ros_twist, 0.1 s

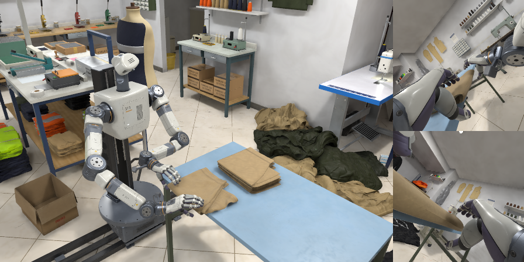R 753 -191 730, 68 55 -48, 38 30 88, 80, tips 15 -1 124, 21 94 126, 4 95 126, -13 95 122, -28 94 107. L 548 -144 736, 71 -3 -70, -70 3 -71, 80, tips 15 0 124, 21 -94 126, 4 -94 125, -12 -95 122, -27 -92 108. Base. Camera 1477 -1069 1725, -56 69 -46, 77 63 0

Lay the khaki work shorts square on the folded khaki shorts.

right_twist: {linear: {x: 0.010, y: 0.018, z: 0.001}, angular: {x: 0.00, y: 0.00, z: 0.00}}
right_gripper: {position: 0.080}
right_thumb: {thumb_x: 0.000, thumb_y: 0.000, thumb_z: 0.000}
right_index: {index_x: 0.000, index_y: 0.000, index_z: 0.000}
right_middle: {middle_x: 0.000, middle_y: 0.000, middle_z: 0.000}
right_ring: {ring_x: 0.000, ring_y: 0.000, ring_z: 0.000}
right_little: {little_x: 0.000, little_y: 0.000, little_z: 0.000}
left_twist: {linear: {x: 0.025, y: 0.004, z: -0.005}, angular: {x: 0.00, y: 0.00, z: 0.00}}
left_gripper: {position: 0.080}
left_thumb: {thumb_x: 0.000, thumb_y: 0.000, thumb_z: 0.000}
left_index: {index_x: 0.000, index_y: 0.000, index_z: 0.000}
left_middle: {middle_x: 0.000, middle_y: 0.000, middle_z: 0.000}
left_ring: {ring_x: 0.000, ring_y: 0.000, ring_z: 0.000}
left_little: {little_x: 0.000, little_y: 0.000, little_z: 0.000}
cmd_vel: {linear: {x: 0.000, y: 0.000}, angular: {z: 0.00}}
